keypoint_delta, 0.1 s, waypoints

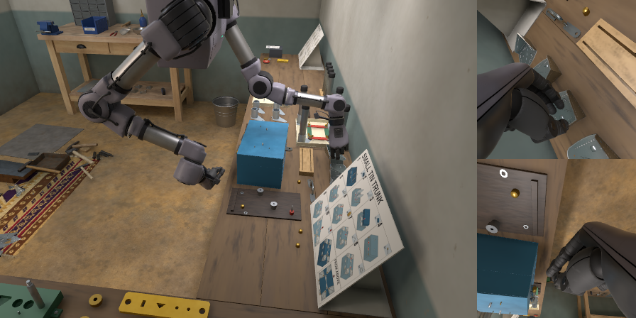R -62 694 983, 54 4 84, -25 96 12, 0, tips 9 46 121, 20 48 125, 5 43 69, -12 41 60, -27 38 55. L 420 760 1204, 25 93 29, 10 -32 94, 16, tips 15 -31 124, 22 -62 125, 5 -63 125, -11 -40 67, -27 -38 59. Base. Camera 1623, 0 55 84, 100 0 0

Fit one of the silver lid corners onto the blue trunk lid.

R500501500500498500500498500t502501500i500499500m500500501r500500500l500500500 L507509502501499504500501496t500500500i500500500m500501500r500500500l500500500 B500500500
